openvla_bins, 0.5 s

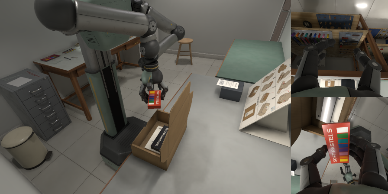R 39 1 739, 10 81 58, -99 3 13, 53, tips 0 -39 145, 23 32 147, 0 32 147, -23 32 147. L 84 -43 1178, 42 85 32, 56 -52 65, 99, tips 0 49 145, 23 -19 146, 0 -69 146, -23 -47 147. Base. Camera 1388, -9 -81 -58

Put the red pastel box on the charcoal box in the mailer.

128 128 128 128 128 128 78 128 128 128 128 128 128 128 128 128 128 128 128 128 128 128 128 128 128 201 128 128 128 128 128 128 128 128 128 128 128 128 117 119 112
